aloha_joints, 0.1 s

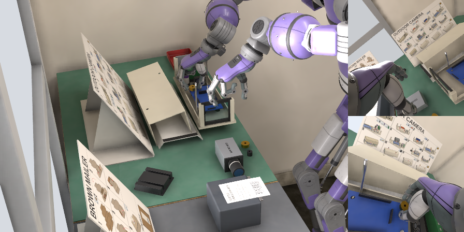R joints 94 43 -88 116 36 -88 94, 507 -139 37, 1 1 -100, 94 -33 0, 30, tips 15 24 125, 24 69 125, 7 69 125, -10 40 66. L joints 134 54 -115 128 58 -68 82, 474 156 146, 0 0 -100, -100 1 0, 75, tips 15 -2 125, 24 -92 126, 6 -92 125, -10 -40 66. Torso joints 461. Base. Camera 908 1471 959, -17 -83 -53, -97 24 -6
[2.347, 0.936, -1.999, 2.240, 1.019, -1.192, 1.436, 0.78, 0.015, -0.002, 0.125, 0.024, -0.092, 0.126, 0.006, -0.092, 0.125, -0.010, -0.040, 0.066, 1.645, 0.756, -1.539, 2.016, 0.632, -1.528, 1.640, 0.31, 0.015, 0.024, 0.125, 0.024, 0.069, 0.125, 0.007, 0.069, 0.125, -0.010, 0.040, 0.066, 0.461, 0.000, 0.000, 0.000]

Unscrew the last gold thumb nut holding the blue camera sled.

[2.347, 0.935, -1.998, 2.242, 1.018, -1.193, 1.439, 0.78, 0.015, -0.002, 0.125, 0.024, -0.092, 0.126, 0.006, -0.092, 0.125, -0.010, -0.040, 0.066, 1.627, 0.671, -1.512, 1.964, 0.645, -1.717, 1.828, 0.21, 0.015, 0.030, 0.125, 0.024, 0.065, 0.125, 0.007, 0.064, 0.125, -0.010, 0.041, 0.065, 0.461, 0.000, 0.000, 0.000]
